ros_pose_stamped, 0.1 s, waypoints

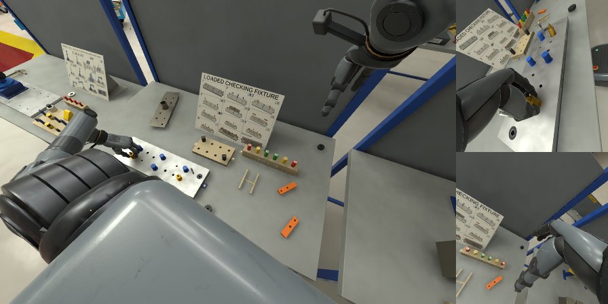R 505 12 487, 0 0 -100, 100 0 0, 96, tips 17 -13 122, 29 106 124, 6 107 125, -18 107 121. L 204 672 49, 1 0 -100, -74 67 0, 17, tips 16 -31 124, 25 -64 125, 6 -63 124, -13 -42 57. Base. Camera 109 39 728, 46 31 -83, 56 -83 0
right_pose: {position: {x: 0.5050, y: 0.0115, z: 0.4868}, orientation: {x: -0.707, y: -0.707, z: 0.000, w: 0.000}}
right_gripper: {position: 0.0960}
right_thumb: {thumb_x: 0.0168, thumb_y: -0.0127, thumb_z: 0.1219}
right_index: {index_x: 0.0291, index_y: 0.1059, index_z: 0.1235}
right_middle: {middle_x: 0.0056, middle_y: 0.1070, middle_z: 0.1246}
right_ring: {ring_x: -0.0180, ring_y: 0.1068, ring_z: 0.1211}
left_pose: {position: {x: 0.2039, y: 0.6722, z: 0.0494}, orientation: {x: -0.407, y: 0.913, z: -0.001, w: 0.003}}
left_gripper: {position: 0.0166}
left_thumb: {thumb_x: 0.0164, thumb_y: -0.0306, thumb_z: 0.1238}
left_index: {index_x: 0.0251, index_y: -0.0644, index_z: 0.1248}
left_middle: {middle_x: 0.0056, middle_y: -0.0630, middle_z: 0.1244}
left_ring: {ring_x: -0.0135, ring_y: -0.0419, ring_z: 0.0572}
base: {forward: 0.0000, left: 0.0000, turn_left: 0.000}

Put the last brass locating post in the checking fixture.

right_pose: {position: {x: 0.5054, y: 0.0120, z: 0.4877}, orientation: {x: -0.707, y: -0.707, z: 0.000, w: 0.000}}
left_pose: {position: {x: 0.2039, y: 0.6722, z: 0.0514}, orientation: {x: -0.410, y: 0.912, z: 0.002, w: 0.001}}
left_gripper: {position: 0.0246}
left_thumb: {thumb_x: 0.0164, thumb_y: -0.0253, thumb_z: 0.1238}
left_index: {index_x: 0.0257, index_y: -0.0696, index_z: 0.1248}
left_middle: {middle_x: 0.0056, middle_y: -0.0688, middle_z: 0.1244}
left_ring: {ring_x: -0.0135, ring_y: -0.0413, ring_z: 0.0589}
